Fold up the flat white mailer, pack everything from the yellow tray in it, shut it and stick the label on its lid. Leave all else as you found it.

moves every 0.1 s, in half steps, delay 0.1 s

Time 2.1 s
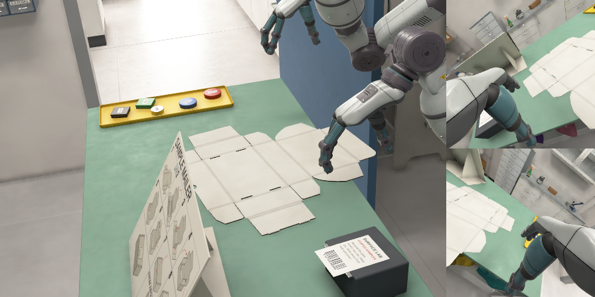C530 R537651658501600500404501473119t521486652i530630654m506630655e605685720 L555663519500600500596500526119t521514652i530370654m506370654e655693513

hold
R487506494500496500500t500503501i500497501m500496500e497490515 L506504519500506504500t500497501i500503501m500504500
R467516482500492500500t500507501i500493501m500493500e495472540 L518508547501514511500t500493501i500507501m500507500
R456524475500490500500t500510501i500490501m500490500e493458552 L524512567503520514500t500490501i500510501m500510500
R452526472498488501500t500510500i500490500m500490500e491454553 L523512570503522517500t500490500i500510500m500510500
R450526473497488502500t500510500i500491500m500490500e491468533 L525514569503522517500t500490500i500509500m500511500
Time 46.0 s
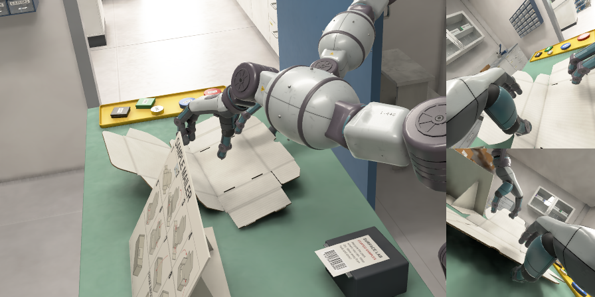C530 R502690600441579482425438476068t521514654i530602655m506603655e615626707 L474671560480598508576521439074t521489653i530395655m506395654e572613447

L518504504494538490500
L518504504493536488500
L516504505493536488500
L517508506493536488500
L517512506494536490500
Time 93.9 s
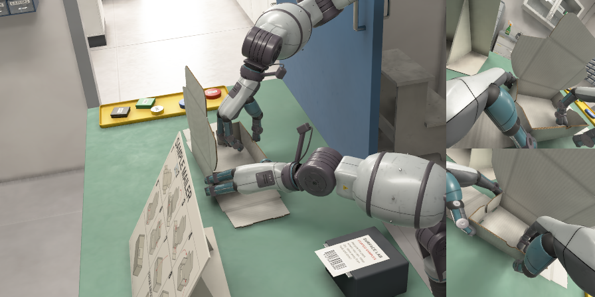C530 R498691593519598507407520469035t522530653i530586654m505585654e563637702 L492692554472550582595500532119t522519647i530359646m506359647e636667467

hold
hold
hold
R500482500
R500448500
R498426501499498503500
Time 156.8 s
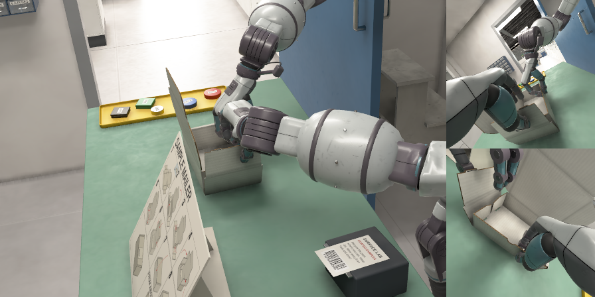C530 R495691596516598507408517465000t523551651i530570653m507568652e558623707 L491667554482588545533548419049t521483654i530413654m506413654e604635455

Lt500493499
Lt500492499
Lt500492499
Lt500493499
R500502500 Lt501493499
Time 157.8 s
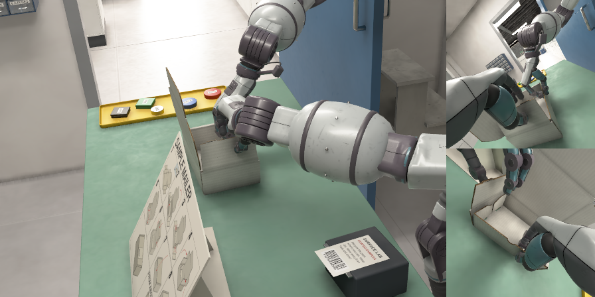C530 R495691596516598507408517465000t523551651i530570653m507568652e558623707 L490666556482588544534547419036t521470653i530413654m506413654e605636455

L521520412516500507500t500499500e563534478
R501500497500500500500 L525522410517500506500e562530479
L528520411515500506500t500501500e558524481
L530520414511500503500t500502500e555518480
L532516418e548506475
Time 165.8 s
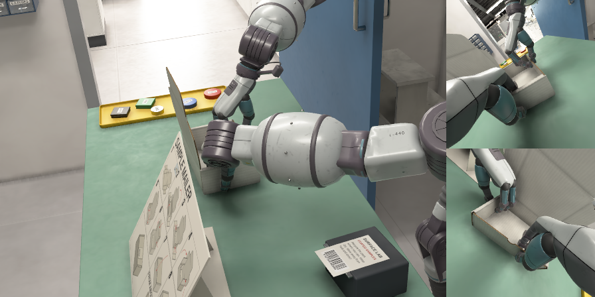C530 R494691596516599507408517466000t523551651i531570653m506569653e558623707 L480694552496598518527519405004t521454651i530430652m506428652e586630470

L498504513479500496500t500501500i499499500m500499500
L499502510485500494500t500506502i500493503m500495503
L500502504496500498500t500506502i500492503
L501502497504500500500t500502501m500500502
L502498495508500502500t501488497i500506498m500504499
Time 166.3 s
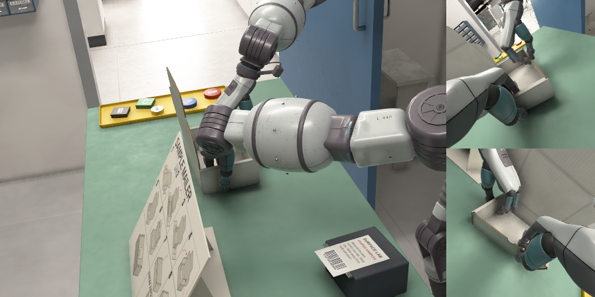C530 R495691596516599507408517466000t523551651i531570653m506568653e558623707 L480695553498600507527508404017t521461653i530423655m506424655e583626472

L502496495508500502500t502477493i500514495m500507497
L501498497508500502500t504469488i500520492m500509495
L500498500508500502500t504471488i500516494m501508496
L500496500508500502500t505470487i499517493m501509496
L500496500506500503500
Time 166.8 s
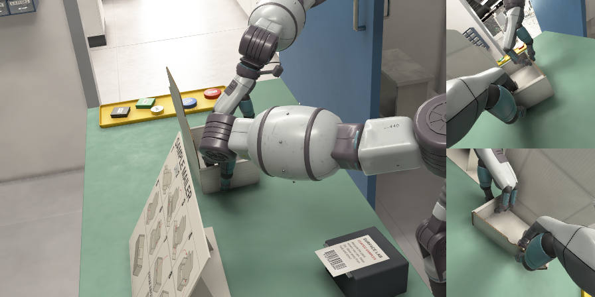C530 R495691596516599507408517466000t523551651i531570653m506568653e558623707 L481694552497599515527515405004t521453652i530430653m506428653e586629470

Li499518493m500510496
hold
Li500518492
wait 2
R501506497 L499502503
R501508497t500520491i498483492m500497498 L499504503t504477491i501514495m501507497
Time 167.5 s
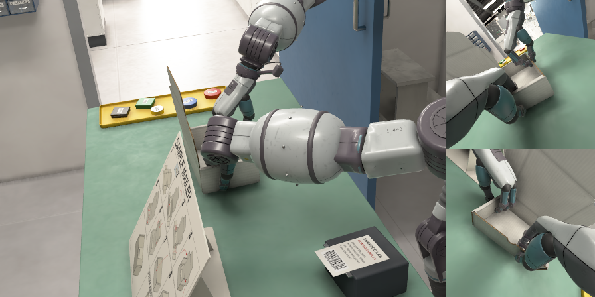C530 R494691596516599507408517466000t523551651i531570653m506568653e558623707 L480694552495599516527517405003t521453652i529430653m506428654e586629470

Rt500507498i499494498m500499500 L501504502t501492498i500505499m500502499
Rt500499500i501500500m500501500 Lt500501500i499500500m500499500
Ri501501500 Li499499500
Ri501501500m500501500 Lm500499500
Rt500500499i500501500m500502500 Lt500500499i500499500m500499500
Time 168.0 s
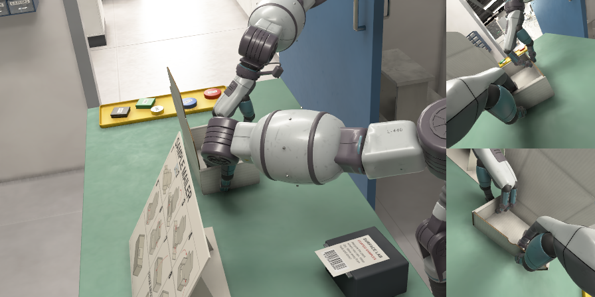C530 R495691596516598507408517465001t523549651i531571654m506569653e558624706 L481695552495598517527517405008t520456652i528428654m506427654e586630470

Rt500498500i500503500m500504500 Lt500502500i500497500m500497500
Rt500491500i500508500m500507500 Lt501508500i500491500m500493500
Rt499485501i499512500m500511501 Lt501513500i501487500m500490500
Rt499485502i499513501m500512502 Lt501512501i501488501m500490501
Rt499489501i499508501m500509501
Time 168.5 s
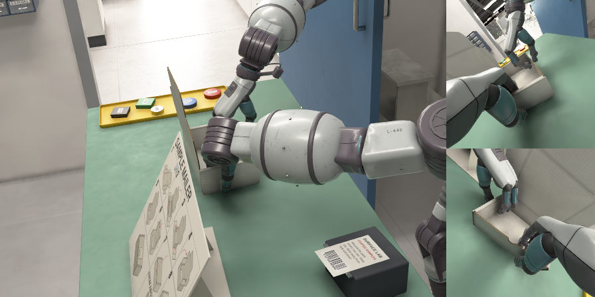C530 R495691596516598506408517465023t522537652i530582654m506580654e558624706 L480694552495598517527517405028t521466652i529417654m506418654e586630470

Ri500503501 Li501498501m500497500
Rm500502500
Rt500499501
hold
hold
R500494500
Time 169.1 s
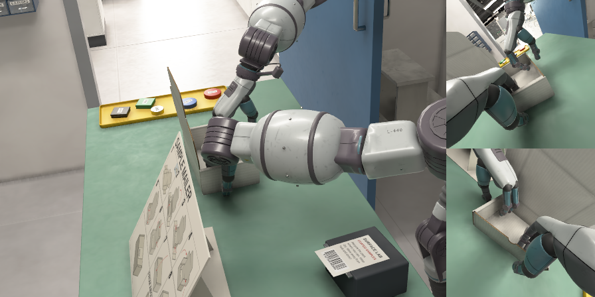C530 R495691596516598506408517465037t521529654i530587655m506586654e558624706 L480695552495598517527517405037t521471653i530413655m506413654e586630470

R500458500
R498422501498498501500t500499500m500501500 L498494501499502498500
R487422505498486504500t500495500i500504500m500505500 L492462507486504496500
R475444517497472506500t500492500i500507500m500508500 L488430511475504493500t500501500i500499500m500498500e455428505
R462462542494466510500t500490500i500510500m500510500 L500408512478498494500t500505500i500495500m500495500e467420486
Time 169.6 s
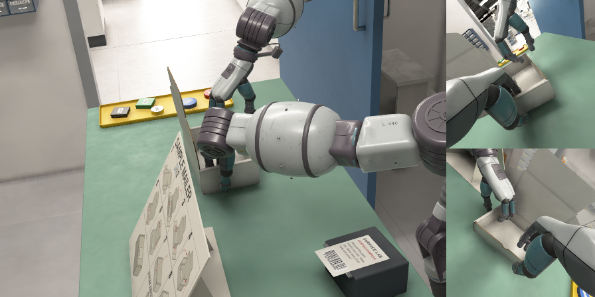C530 R492676597512599506412514455046t521525654i530591655m506591654e557617710 L479687553498600508525508404038t521471653i530413655m506413654e581622471

R455478571493468508500t500489500i500511500m500511500 L519412505486490496500t500508500i500492500m500492500e494438465
R458488588495472507500t500489500i500511500m500511500 L530432492495480498500t500510500i500490500m500490500e516460447
R458492597495476507500t500489500i500510500m500510500 L529450481498470501500t500511500i500490500m500489500
R458498600494480506500 L526468476501464502500
R459500602493482504500 L522474478503464501500
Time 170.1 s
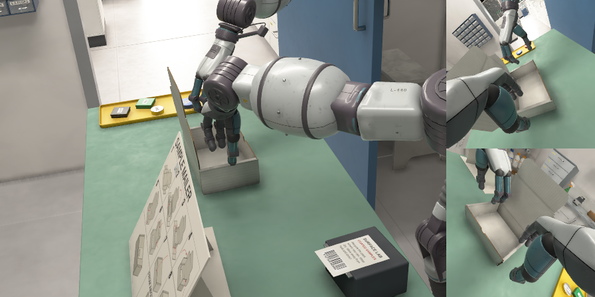C530 R480672619504600504425505434078t521509654i530607655m506607654e567603724 L486670550498600501546502411065t521485653i530399655m506398654e585611458

R457502603495484503500 L521480481503464501500
R454504602496488505500 L521482481504464502500
R453504600498492504500 L522482478504466502500
R452504598498498501500e512476514 L524482477501466502500
R450504595498504501500 L522482478501464502500
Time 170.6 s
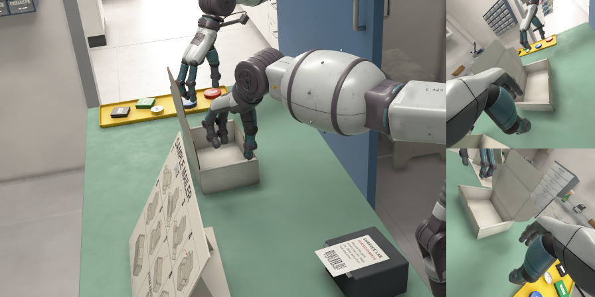C530 R468673647501600500432501427080t521507654i530608655m506608654e573595731 L492665545496600502572505431067t521486653i530398655m506398654e595608447

R448506594501508502500 L520484479502464503500e529496474
R448508594500510500500 L520484479502464503500e528500477
R445506593500512500500 L521482481501466502500e526504481
R448508594502512499500 L521484481503466501500e523510484
R452506585503510501500 L521484481502464503500e521512488
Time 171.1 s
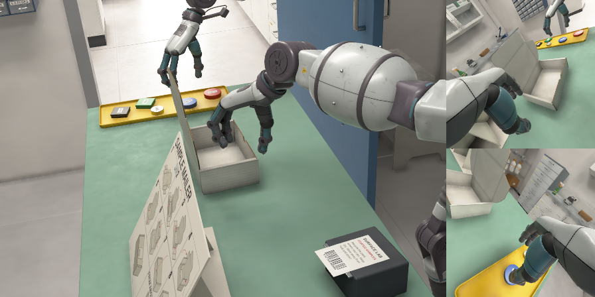C530 R453675673501600499426500433080t521507654i530608655m506608654e573596731 L497660539493600503591508459067t521486653i530398655m506398654e602609441

R469502554501506502500 L520484479502464503500e520510491
L520484482501468502500
L514490488500480500500
hold
hold
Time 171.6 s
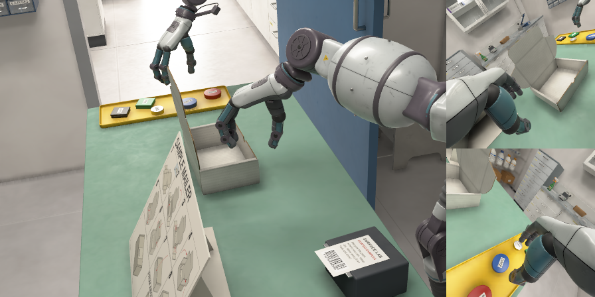C530 R449675679500600500424500435080t521507654i530608655m506608654e572596730 L501657535490599503598510481068t521486653i530398655m506398654e606611439

hold
hold
R500500500
R508518493
R519550480t500504500i499498500m500498500
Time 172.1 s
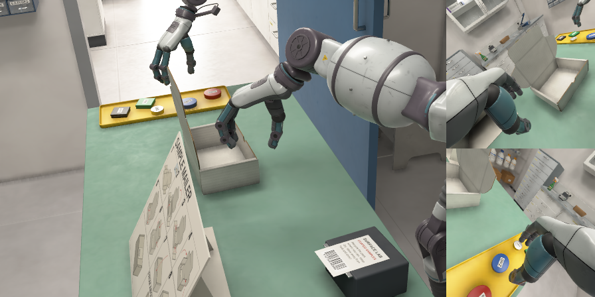C530 R450676679500600500424500435080t521507654i530608655m506608654e572596730 L501657535490600502598510481068t521486653i530398655m506398654e606611439

R523578476t500500499i499500500m499500500
R517588481t500501500m500499500
R508576491t500499500i500501500m500501500
R503552498
R500526500
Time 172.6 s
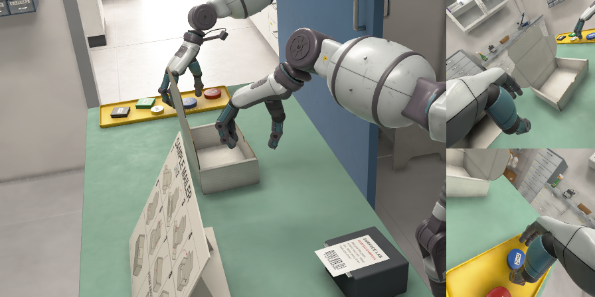C530 R454696675500600500424500435079t521509653i529608655m506608654e572604728 L501657535490600502598510481068t521486653i530398655m506398654e606611439

R501510502
hold
Rt500501500m500498500
Rt500505500i500497500m500495500
Rt500508500i500493500m500491500
Rt500511500i500490500m500490500
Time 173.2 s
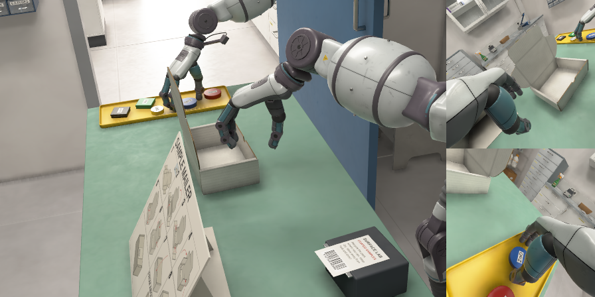C530 R454697675500600500424500435075t521510653i529606655m506605654e572604727 L501657535490600502598510481068t521486653i530398655m506398654e606611439

Rt500511500i500490500m500489500
Rt500510500i500489500m500489500
Rt500510500i500489500m500490500
Rt500505500i500494500m500499500
Rt500501499i500498499m500500499
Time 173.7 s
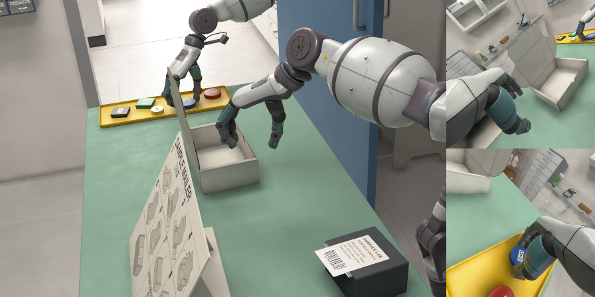C530 R454696675500600500424500435051t521520654i529592655m506591655e572604727 L501657535490600502598510481068t521486653i530398655m506398654e606611439

Rt501505499i500497499m500499499
Rt501509499i500494499m500497499
hold
Rt501510499i500493499m500496500
Rt501510499i500492499m500495500
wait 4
R500482500
R502458496
R510432481
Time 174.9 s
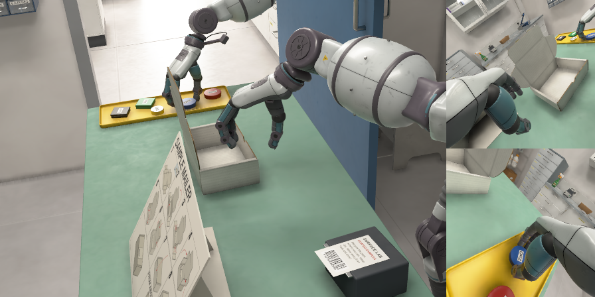C530 R454694675500600500424500435050t521520653i530590655m506589655e573602729 L501657535490600502598510481067t521486653i530398655m506398654e606611439

R526424460500498500500
R536424450500494500500
R538432442500492500500
R540448433499490498500
R547466425499486498500
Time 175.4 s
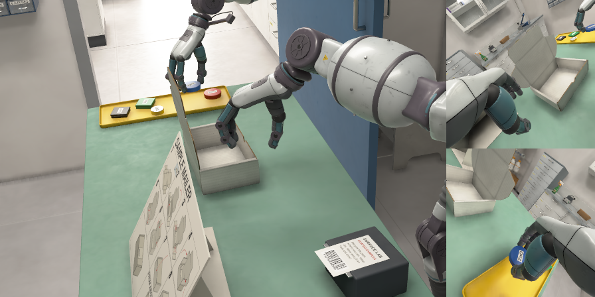C530 R461675663499600500427500432050t522520653i530590655m506589655e576593733 L501657535490600502598510481068t521486653i530398655m506398654e606611439

R549484420499482498500e498492501
R548494415499480498500
R542498412499482498500
R534500410499484498500
R525500406500488500500
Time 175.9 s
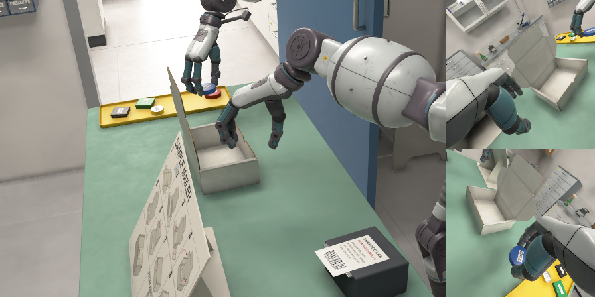C530 R474672640500600500438500421050t522520653i530590655m506589655e573596731 L501657535490600502598510481068t521486653i530398655m506398654e606611439

R518500402500490500500
R512500404499490498500
R509502403499492498500
R508502401498494501500e457536453
R508504401498494501500
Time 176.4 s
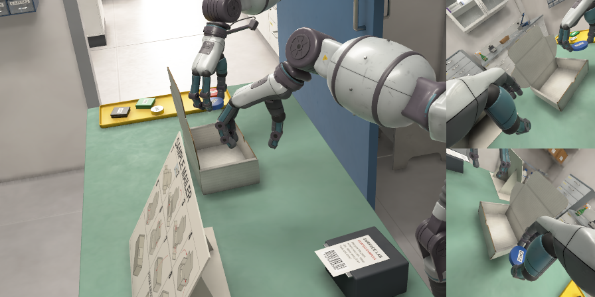C530 R478672614500600500446500416050t522520653i530590655m506589655e563606720 L501657535490600502598510481068t521486653i530398655m506398654e606611439

R508510404
R509514410500498500500
R505508444
hold
R501500502t499510499
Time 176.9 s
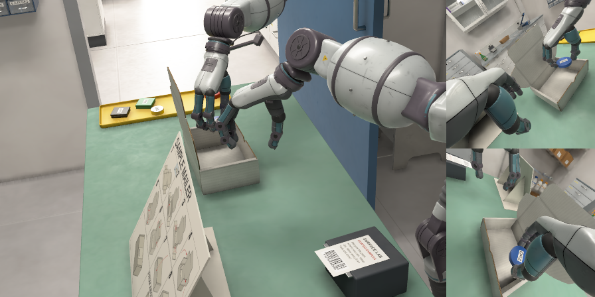C530 R479674593500600500448500415050t522520653i530590655m506589655e555614709 L501657535490600502598510481068t521486653i530398655m506398654e606611439

hold
hold
hold
R499536498
R502572499
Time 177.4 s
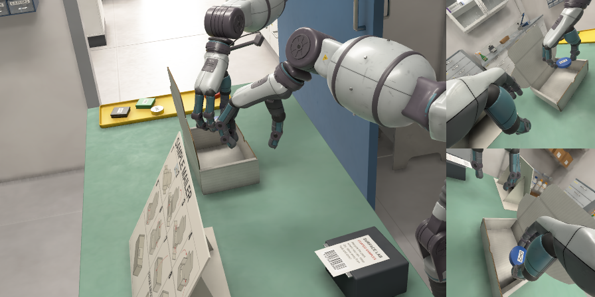C530 R479675593500600500448500415050t520520653i530590655m506589655e556615709 L501657535490600502598510481067t521486653i530398655m506398654e606611439

R503590501
R500582500
R502564499t501511499i500494499m501496498
R500546500t501508499i500495499m500497499e501510493
R500522500t500503500i500498500m500499500e498502497
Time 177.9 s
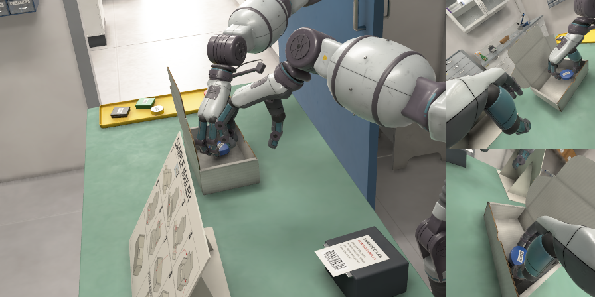C530 R480695593500600500448500415050t520520653i530590655m506589655e557622707 L501657535490600502598510481067t521486653i530398655m506398654e606611439

Rt500499500i500501500m500500501
Rm500501500
Rt500499500i500501500m500501500
Rt500499500i500501500m500501500
Rt500497500i500503500m500503500
Rt500494500i500508500m500508500
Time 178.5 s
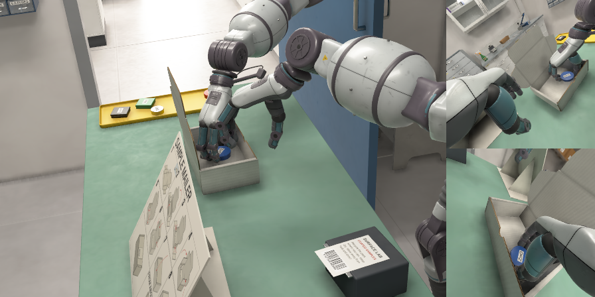C530 R480697593500600500448500415055t520517653i530593655m506592655e557622707 L501657535490600502598510481068t521486653i530398655m506398654e606611439

Rt501493500i500510500m500513500
Rt501496500m500509500
Rt501500499m500504499
Rt500502500
hold
Rt500501500
hold
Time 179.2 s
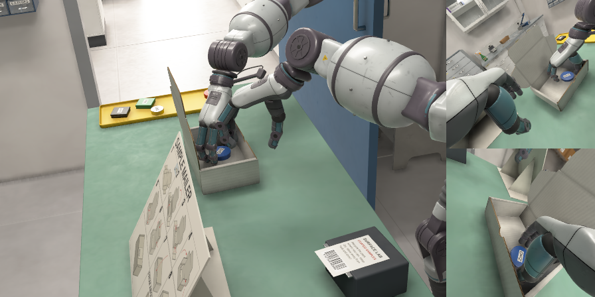C530 R480697593500600500448500415069t521513653i530603655m506603654e557622707 L501657535490600502598510481068t521486653i530398655m506398654e606611439

hold
R500472500
R500444500
R500432500
R503440501
R500446500
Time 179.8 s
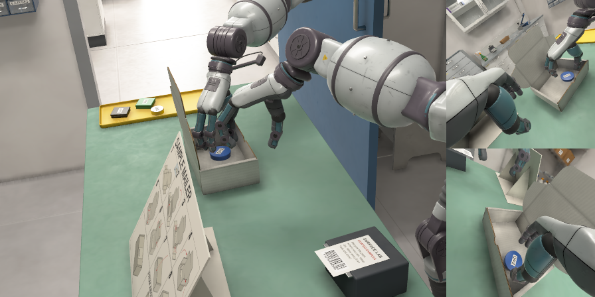C530 R480684593500600500448500415069t521513653i530603655m506603654e557618709 L501657535490600502598510481068t521486653i530398655m506398654e606611439

R497446506t500498500i500501499m500501500
R494452542502502499500
R492462583500506500500i500501500m500501500
R491476606500512500500
R490484612499516498500
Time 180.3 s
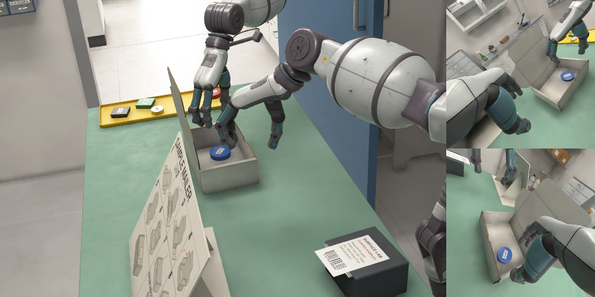C530 R478673608499600500444500417072t521512653i530604655m506604654e562608719 L501657535490600502598510481068t521486653i530398655m506398654e606611439

R488492608499520498500e545446555
R487498606500522500500
R484500606500522500500
R479500604500524500500
R459500599502528499500
